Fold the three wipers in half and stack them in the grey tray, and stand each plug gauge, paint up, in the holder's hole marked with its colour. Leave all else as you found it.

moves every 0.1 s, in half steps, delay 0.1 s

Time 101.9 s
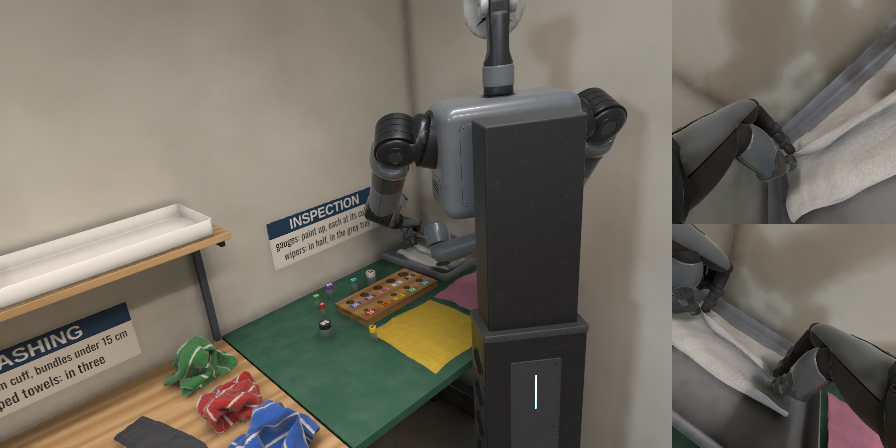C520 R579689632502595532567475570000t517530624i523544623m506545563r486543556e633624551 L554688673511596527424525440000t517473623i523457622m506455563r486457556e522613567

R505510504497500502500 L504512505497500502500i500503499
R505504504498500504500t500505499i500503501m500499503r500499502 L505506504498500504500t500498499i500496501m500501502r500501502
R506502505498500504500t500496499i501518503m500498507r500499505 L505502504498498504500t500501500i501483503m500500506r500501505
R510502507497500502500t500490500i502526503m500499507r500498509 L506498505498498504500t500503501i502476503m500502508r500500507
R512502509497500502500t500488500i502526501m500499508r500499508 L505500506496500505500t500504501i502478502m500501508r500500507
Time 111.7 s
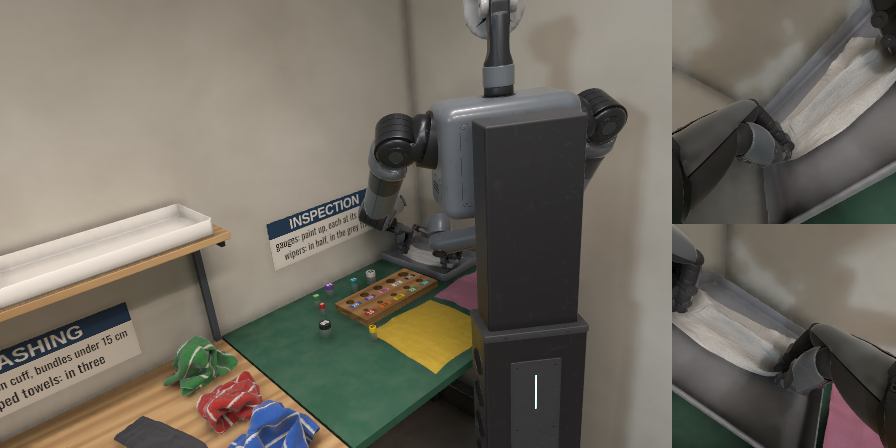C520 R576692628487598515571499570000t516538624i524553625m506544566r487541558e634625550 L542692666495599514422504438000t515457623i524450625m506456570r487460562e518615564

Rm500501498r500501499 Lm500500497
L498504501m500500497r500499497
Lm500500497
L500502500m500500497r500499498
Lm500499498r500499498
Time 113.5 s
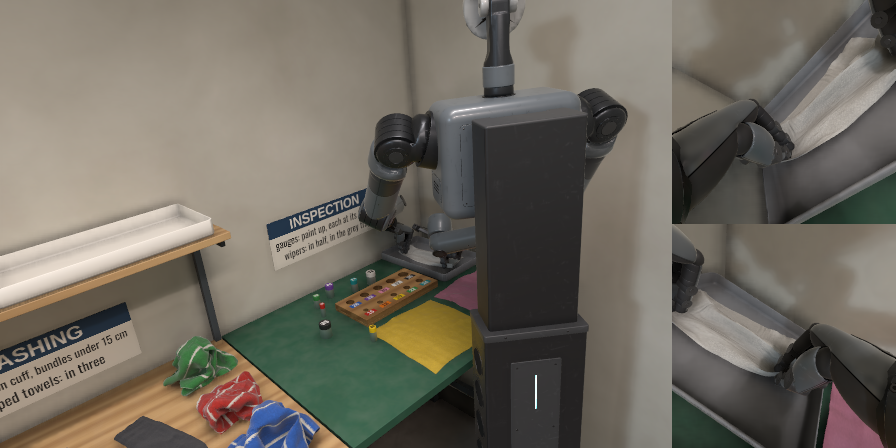C520 R576692628487598515571499570000t516538624i524553625m506545563r486543556e634625550 L542692666494599514422504438000t514457623i524451625m506455564r486457556e517615563

L500482500502500496500t504508500i501492501m500503504r500502506
L500488500502500496500t504523502i502477503m500500505r500502507
L497494500503500498500t505522502i502476502m500500504r500501506
L496498498503500498500t503518501m500499506r500500504
L496498498t501508500
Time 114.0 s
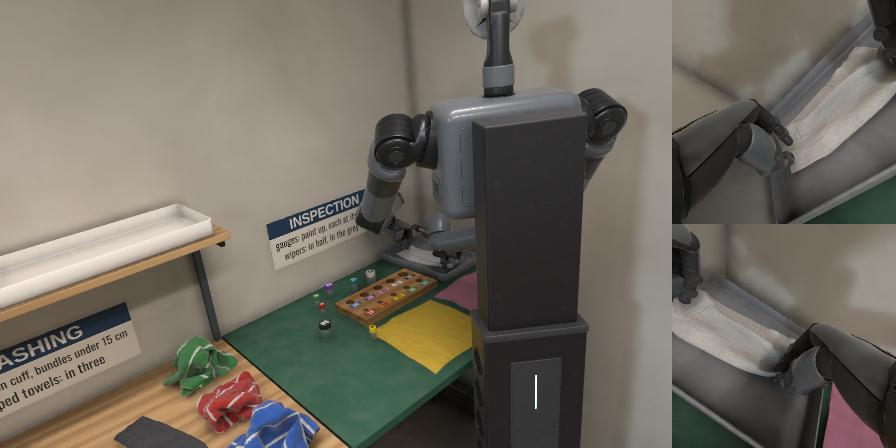C520 R576692628487598515571499570000t516538624i524553625m506545563r486543556e634625550 L542688665498599516422508438007t516471624i525436625m506457570r487460565e515616561

L498500497
L498502497
Lm500500501
L497502500
L499506498
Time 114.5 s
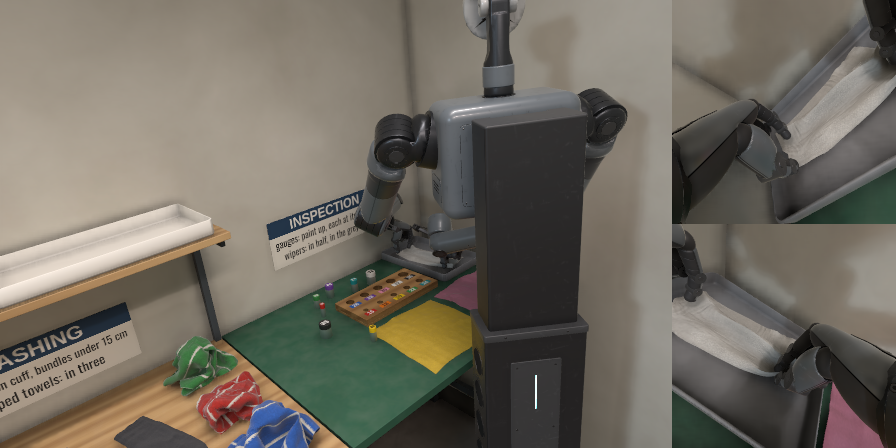C520 R576692628487598515571499570000t516538624i524553625m506545563r486543556e634625550 L541688665498599516422509438019t517478624i526429625m506457574r487460567e514617560

L500510500
L500514500
L500514500
L500512500
L501508502
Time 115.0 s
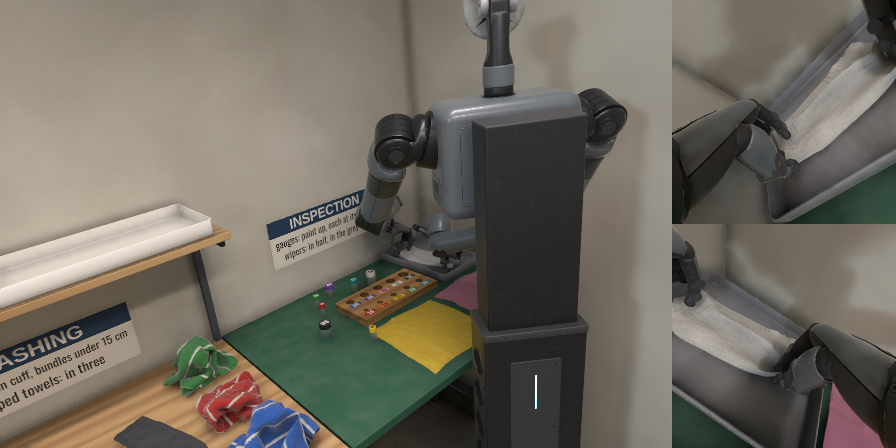C520 R576692628487598515571499570000t516538624i524553625m506545563r486543556e634625550 L541691664498599516422509438019t517479624i526429625m506457575r487460567e515617560

L501504502
L500504500
L500504500
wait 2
L500504500498500501500
hold
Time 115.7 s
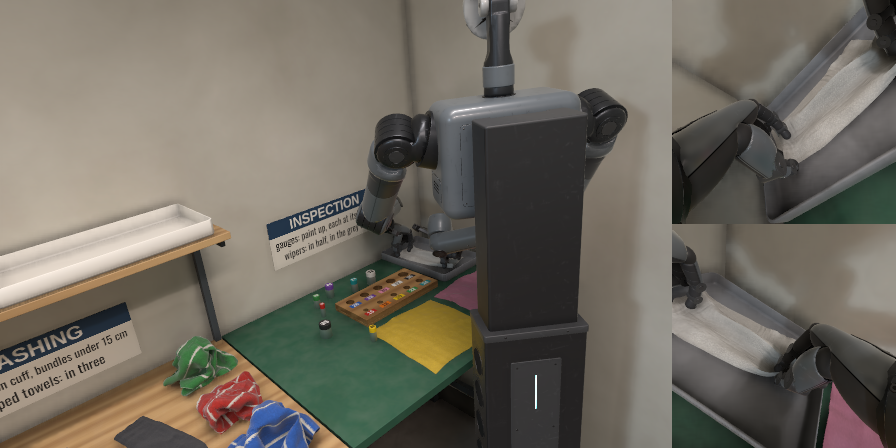C520 R576692628487598515571499570000t516538624i524553625m506545563r486543556e634625550 L541692665498599516422509438019t517478624i526429625m506457575r487460567e516616561

L500504500498500501500
L500504500498500501500
L500506500
Lt499500499
hold
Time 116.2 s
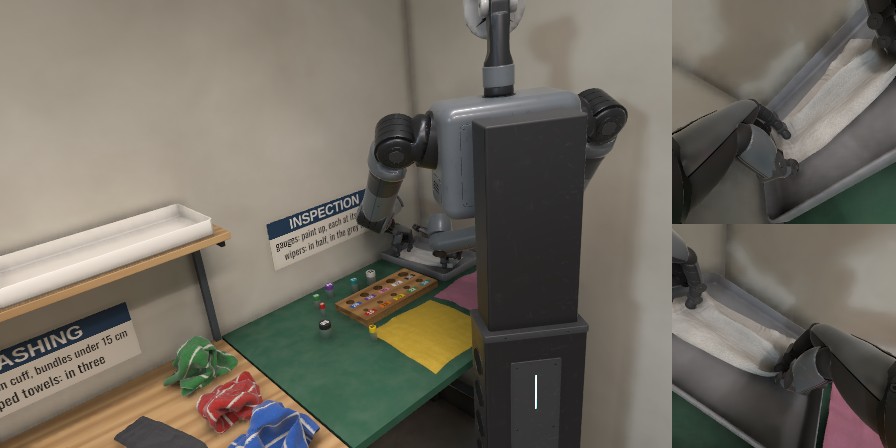C520 R576692628487598515571499570000t516538624i524553625m506545563r486543556e634625550 L541692665497599515422507438019t517478624i526429625m506457575r487460567e516616562

hold
Lt500501500
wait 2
Lt500497501i499506500
hold
Lt500496501i499507500
L500506500t500495500i499507500
Lt500494500i499507500
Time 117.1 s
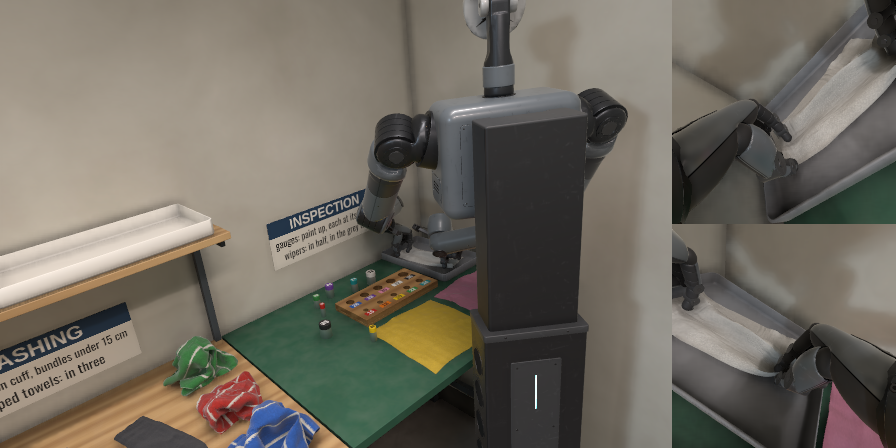C520 R576692628487598515571499570000t516538624i524553625m506545563r486543556e634625550 L541692665497599515422507438015t516477624i525435625m506457575r487460567e516616562

Lt500494499i499507499
Lt500494499i499508499
Lt501494500
L502504499i500505500
Lt501496500i500505500
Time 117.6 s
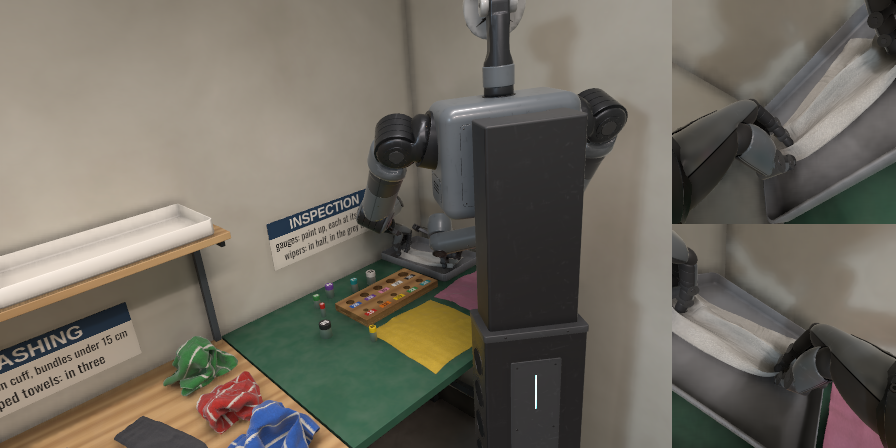C520 R576692628487598515571499570000t516538624i524553625m506545563r486543556e634625550 L541692665497599515422507438003t516470623i524445625m506457575r487460567e516616562

L499506498t501494499i500506499
Lt500493499i499507498
hold
L500506500t500494500i500501500
Lt501496499i500504499
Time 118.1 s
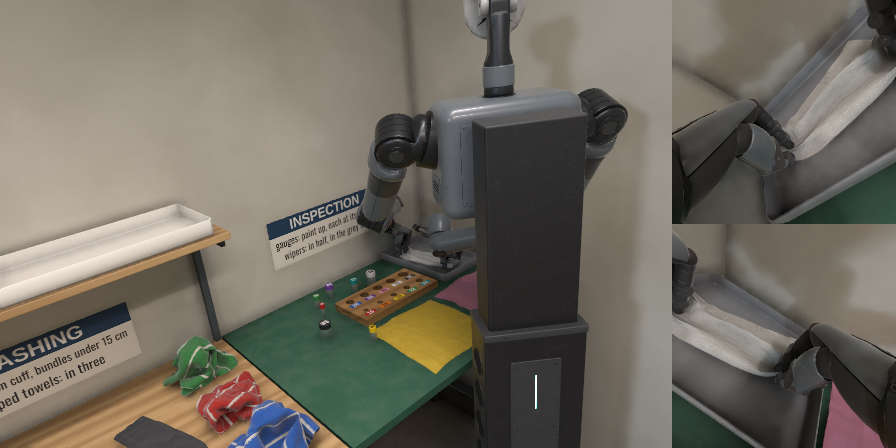C520 R576692628487598515571499570000t516538624i524553625m506545563r486543556e634625550 L541692665497599515422507438000t516467624i524449625m506457575r487460567e516616562

Lt501491498i499509497m500500498r500500498
Lt501489497i499512496m500500497r500500497
hold
Lm500500497r500500497
Lm500500497r500500497
Lm500500497
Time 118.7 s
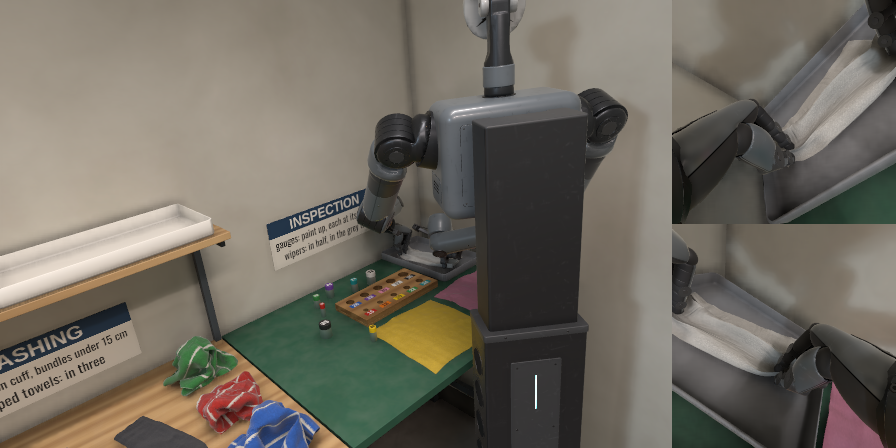C520 R576692628487598515571499570000t516538624i524553625m506545563r486543556e634625550 L541692665497599515422507438000t516466624i524451624m506457572r487460563e516616562

L499504498m500500497r500500497
L499506498m500500497
Lt502488497m500500497r500499497
Lm500500497
Lm500500497r500499498
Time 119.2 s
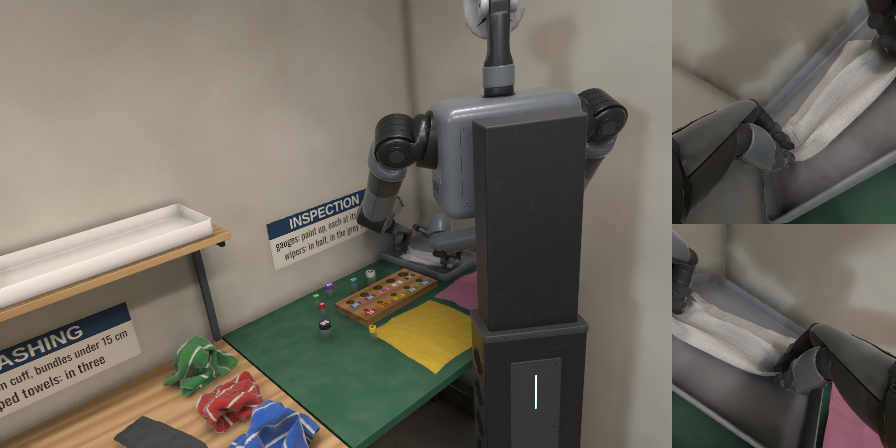C520 R576692628487598515571499570000t516538624i524553625m506545563r486543556e634625550 L541692665497599515422507438000t516466624i524451624m506456566r487459559e516616562

Lm500499498r500499498
hold
Lm500499499r500499499
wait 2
R500498503 L500502500
R501494502502500499500 L503496500i499510496
R502486503503500498500 L504488502
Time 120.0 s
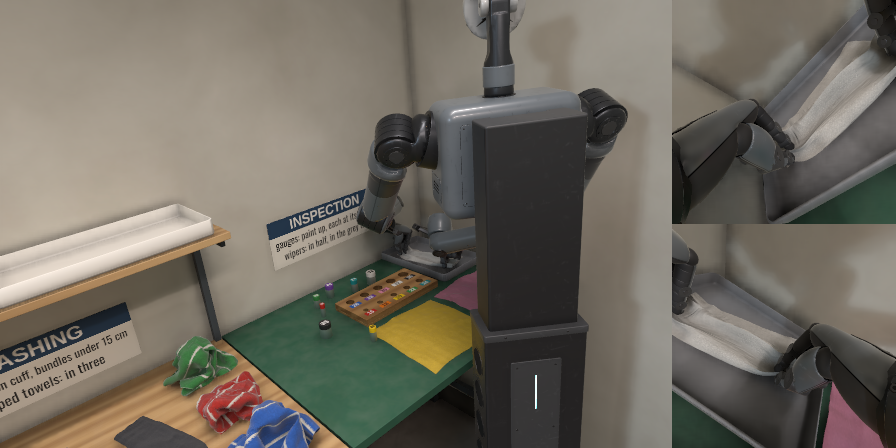C520 R576692628487598515571499570000t516538624i524553625m506545563r486543556e634625550 L541692665497599515422507438000t516466624i524451624m506455563r486457556e516616562

R502478503503500498500 L507478502t502491497i500507497m500500501r500500501
R505468504505500496500 L510468503t502492498i500505498m500500502r500501502
R505464504505500496500 L514464505m500501503r500501503
R506464505505500496500 L513462508i500505498m500501503r500501503
R510466507 L514464509m500500503
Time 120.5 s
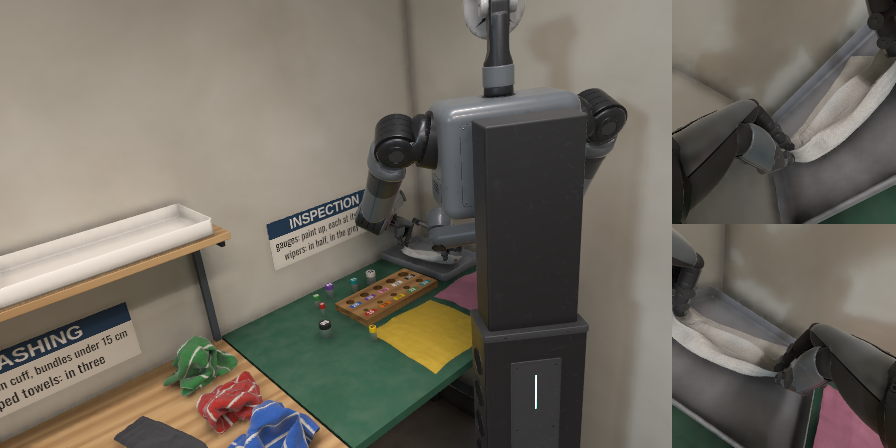C520 R577685629489598519571494570000t516538624i524553625m506545563r486543556e636625550 L544685666497599515422507438000t515467624i524452624m506456566r487458559e515616561

R512466509503500498500 L515464514m500500502r500500502
R513466510 L518464514502502499500
R514466512 L520464513
R516466511502502499500 L518466514502500499500
R516466511503502498500e514494512 L518468514502500496500
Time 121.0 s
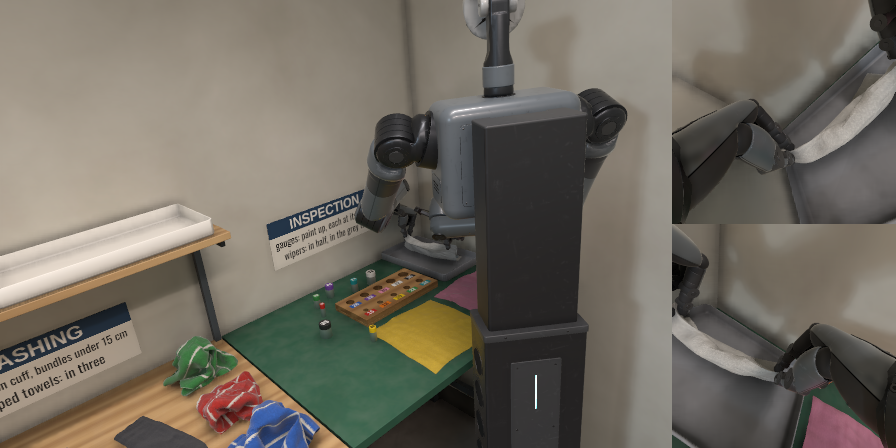C520 R581675632491597521571492570000t516538624i524553625m506545563r486543556e639625550 L548675669498599516422508438000t515467624i524452624m506456568r487458561e515615562

R514466512 L519466516
R515468514500500497500 L519466516502500499500
R517468512500500497500 L519468516502500499500
R516466511 L518468514
R516468511503500498500 L518466514502500496500
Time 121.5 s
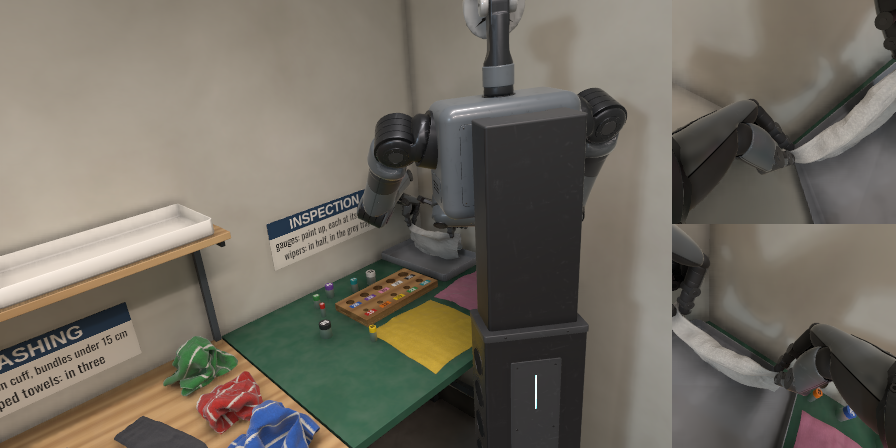C520 R585666635493597522571489569000t516538624i524553625m506545563r486543556e642624553 L553666674500598517422511438000t515467624i524452624m506456568r487458561e517613565

R517468512 L520466513
R518470514 L518468514
R514472512502500499500 L517474512502500499500
R512478509 L513480510
R508484507502500499500 L509484508502500499500
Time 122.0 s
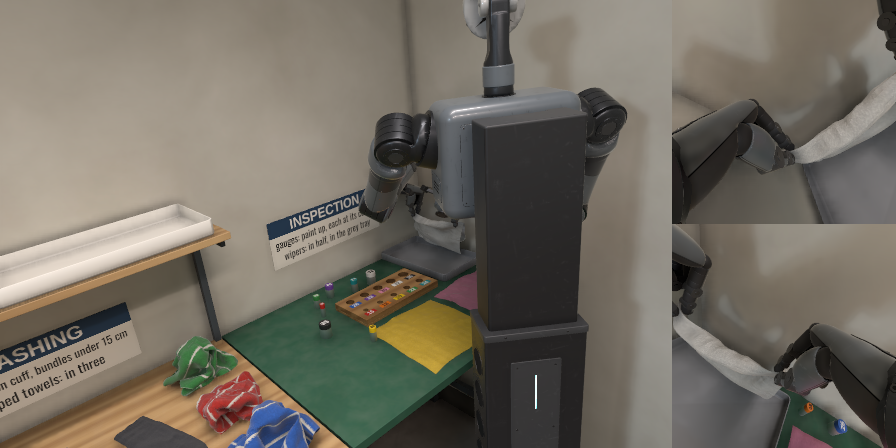C520 R589658639494597524571487569000t516538624i524553625m506545563r486543556e645623554 L558659677502598519422513438000t515467624i524452624m506456568r487458561e519611569

R505490504 L505488504
L503496500
hold
R500500500 L500500500
hold
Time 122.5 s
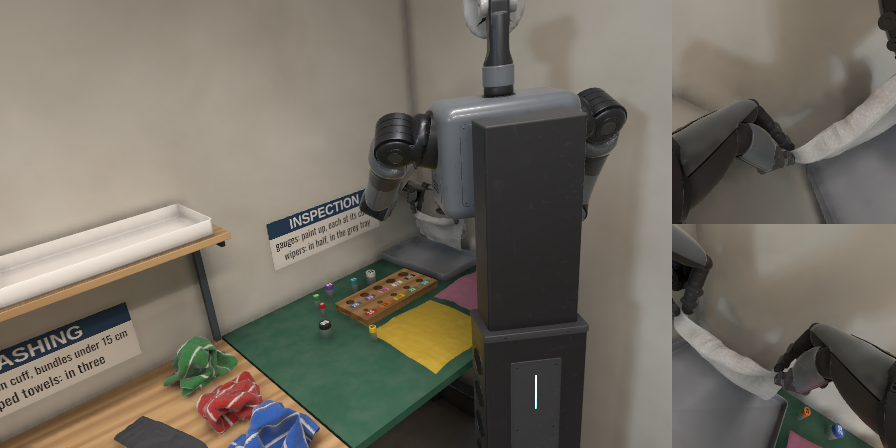C520 R590657640495597524571486569000t516538624i524553625m506545563r486543556e645623555 L559657678502598519422514438000t515467624i524452624m506456568r487458561e519610570

hold
hold
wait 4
R500504500 L500504500
R500508500 L500508500
R500514500 L500512500
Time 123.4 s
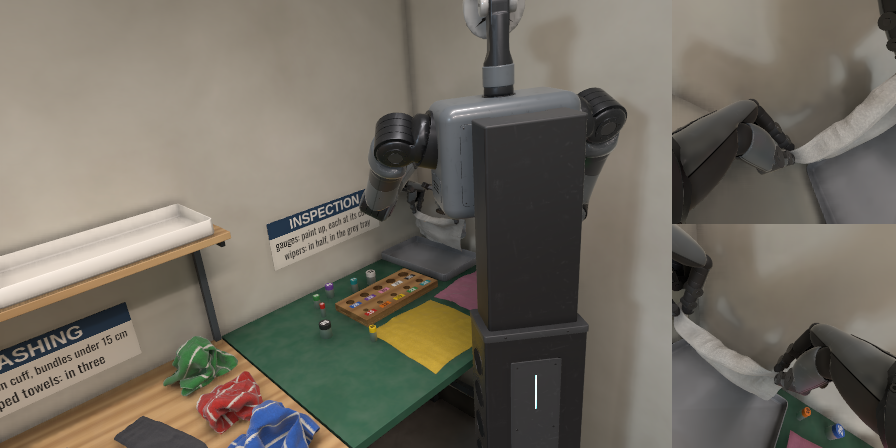C520 R590657640495597524571486569000t516538624i524553625m506545563r486543556e645623555 L559657678502598519422514438000t515467624i524452624m506456568r487458561e519610570

R500520497498498501500 L500518500
R498528497 L499524498500500503500
R496532495e500500500 L498530497
R492532493498500501500 L496530495498500501500
R491530492 L492532493
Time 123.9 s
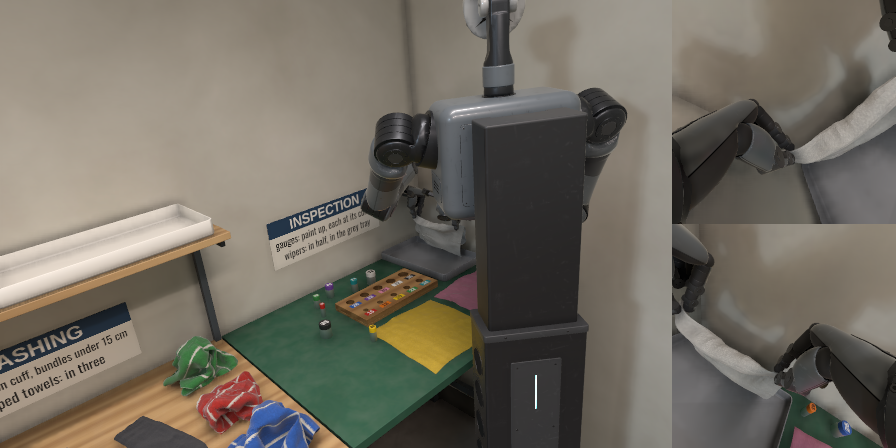C520 R590663639494597524571487570000t516538624i524553625m506545563r486543556e645623554 L559662678501598519422513438000t515467624i524452624m506456568r487458561e520610570

R486528488498500501500 L491528492498500501500
R484526485 L487526490
R481524484498500501500 L486524488500500503500
R481524484 L484526489
R481524484498500501500 L486524488498500501500
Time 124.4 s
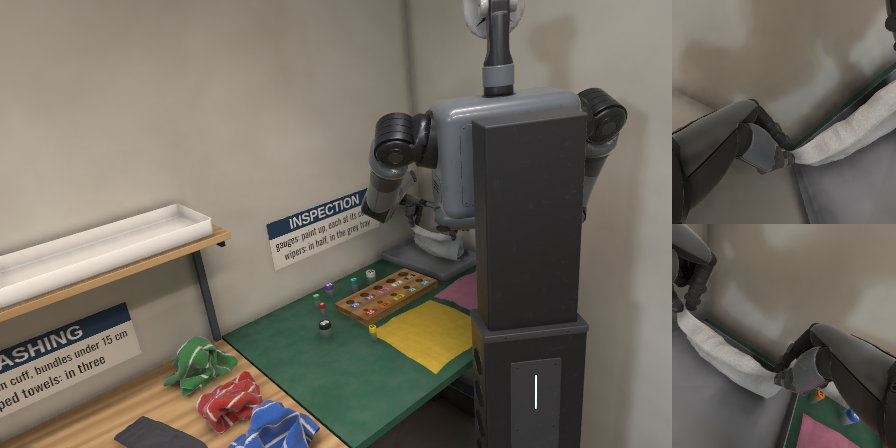C520 R586671636493597522571489570000t516538624i524553625m506545563r486543556e643624552 L556670675500598517422511438000t515467624i524452624m506456568r487458561e520611568

R481526484497500502500 L485524486
R481524484 L483524488498500501500
R481524484500500503500 L483524488498500504500
R481524484500500503500 L483524488
R481524484497500502500 L484526485
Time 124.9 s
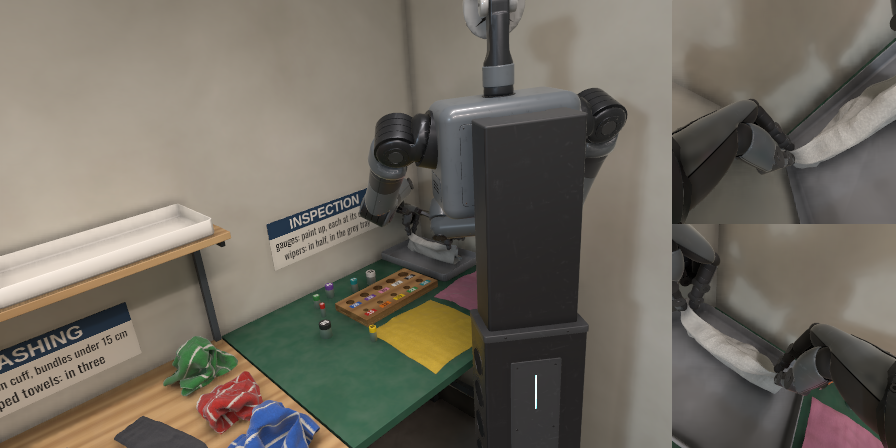C520 R581677632492597521571491570000t516538624i524553625m506545563r486543556e639625550 L552677672498599516422509438000t515467624i524452624m506456568r487458561e519613566

R481524484497500502500 L482526486498500501500
R481522484 L482524486497500502500
R481522484498500501500 L483522488
R480522483497500502500 L484522485498500504500
R480522483498500504500e490500500 L484522485
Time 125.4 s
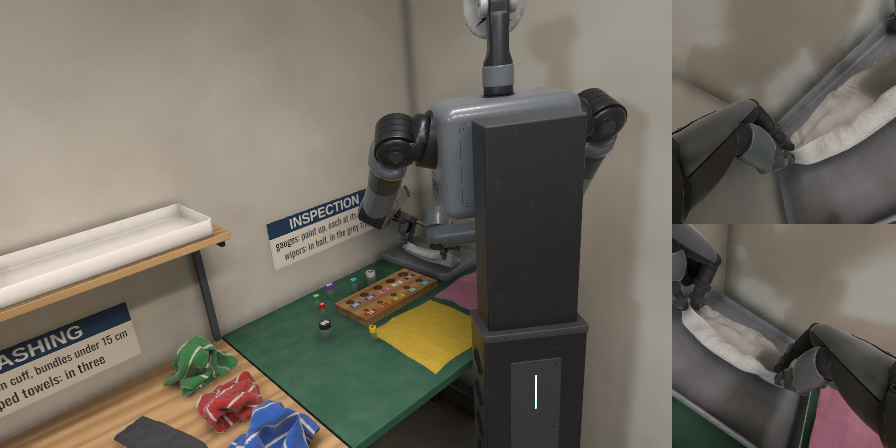C520 R575684628490598519571494570000t516538624i524553625m506545563r486543556e634625549 L547684668496599514422506438000t515467624i524452624m506456568r487458561e517614564

R484522485498500504500 L485522486498500504500
R484518489 L487520490
R487518490497498502500 L488518491497500502500
R492512493 L491512492
R496508495498500501500 L495506496
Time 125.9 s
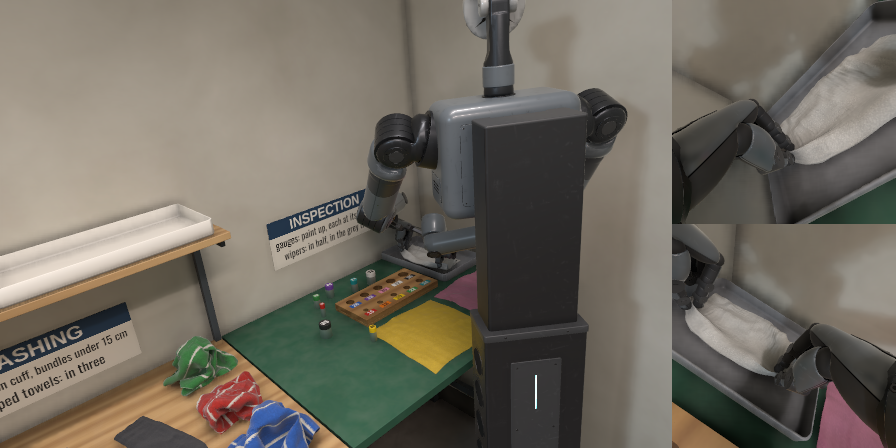C520 R571690624487598517571497570000t516538624i524553625m506545563r486543556e631625548 L543689665493599513422503438000t515467624i524452624m506456568r487458561e516615562

L499504498
hold
R500500500
hold
L500498500
R501494502 L503494500
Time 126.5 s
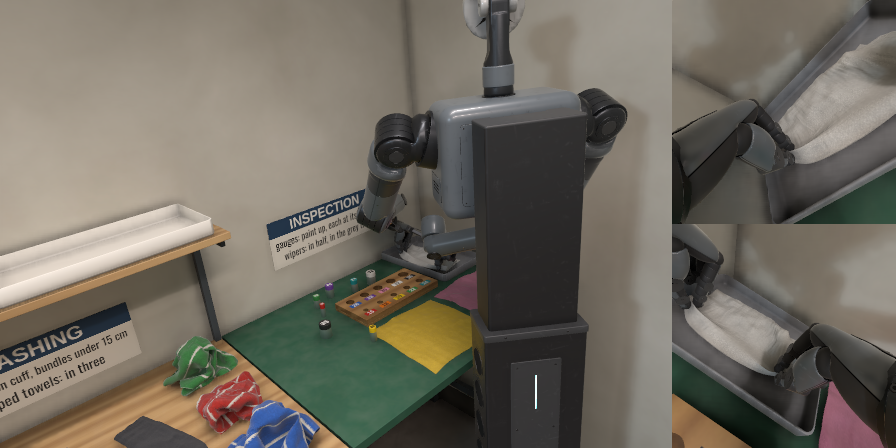C520 R570691623487598516571498570000t516538624i524553625m506545563r486543556e631625548 L542690665493599512422502438000t515467624i524452624m506456568r487458561e516615562

R505486504 L504488502
R510478507502500499500 L508480504502500499500
R514470512503502498500 L512472509503500498500
R519460516504502495500 L516464511505500496500
R520454517504500495500 L518458514504500495500
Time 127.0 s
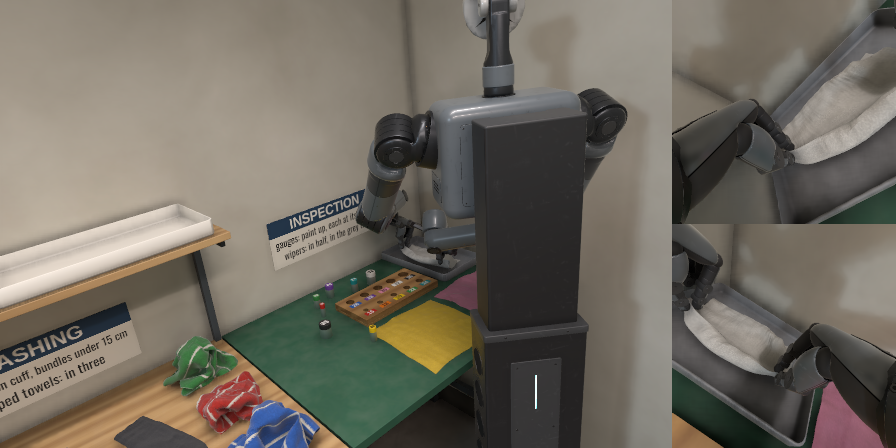C520 R572685625488598518571496570000t516538624i524553625m506545563r486543556e633626548 L545685666494599514422504438000t515467624i524452624m506456568r487458561e516616562

R526454521505500496500 L522458516504500495500
R530454523505500496500 L524456519504500495500
R531456524504500495500 L526458521
R531456524504500495500e525494516 L527458522503500498500
R531458524503500498500 L527460520502500496500
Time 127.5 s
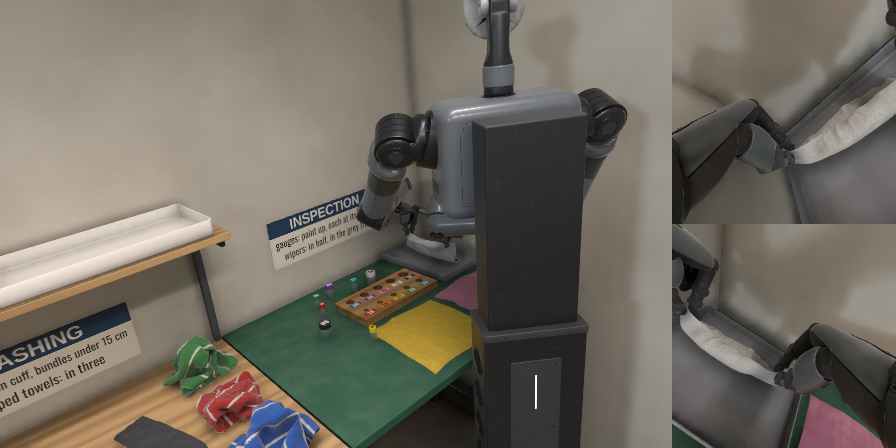C520 R580673631492597521571491570000t516538624i524553625m506545563r486543556e638625550 L551674671498599517422509438000t515467624i524452624m506456568r487458561e516614564

R534460525503500498500 L527460520504500495500
R532458526505500496500 L528458521504500495500
R531456524504500495500 L527460520504500495500
R530456523505500494500 L526460521504500495500
R527456522505500494500 L524462519505500494500
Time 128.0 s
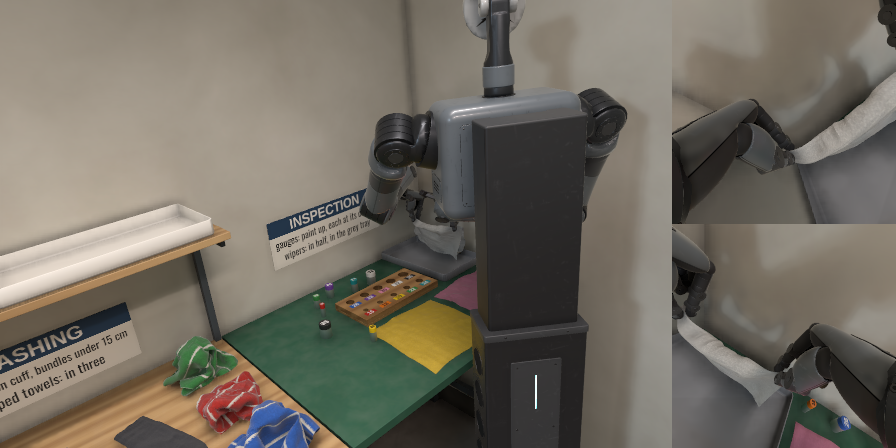C520 R589661638495597524571486569000t516538624i524553625m506545563r486543556e644624554 L558663677502598520423514438000t515467624i524452624m506456568r487458561e519612568

R524462519505500494500 L520466517505500494500
R519468516505500496500 L518472514505500496500
R513478510505500496500 L512480509503500498500
R508486507e507492510 L509488506503500498500
R504494502 L504494502
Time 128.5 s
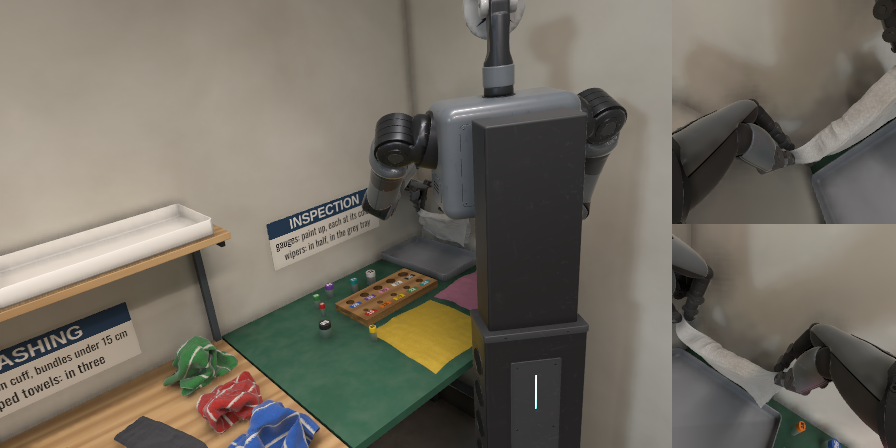C520 R594653642499596529570480569000t516538624i524553625m506545563r486543556e647622556 L563656681506597523423520439000t515467624i524452624m506456568r487458561e521610570

hold
hold
hold
hold
hold
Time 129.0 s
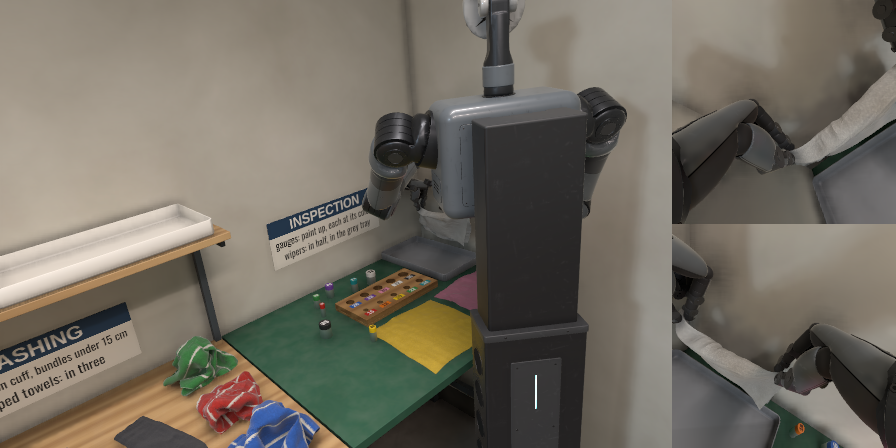C520 R594652643500596529570480569000t516538624i524553625m506545563r486543556e648621557 L564655681507597524423520439000t515467624i524452624m506456568r487458561e521609570

hold
hold
hold
R500504500 L500504500
R500508500 L500510500
